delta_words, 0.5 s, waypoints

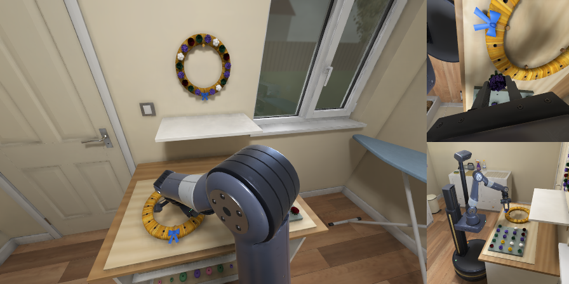R -87 554 377, 26 94 22, -65 0 76, 35. Base. Head -10 30. Camera 691, 0 50 87, 100 0 0

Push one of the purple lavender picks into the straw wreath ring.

R left 41 down 27 near 20 tipaway 0 close 9 B500500500
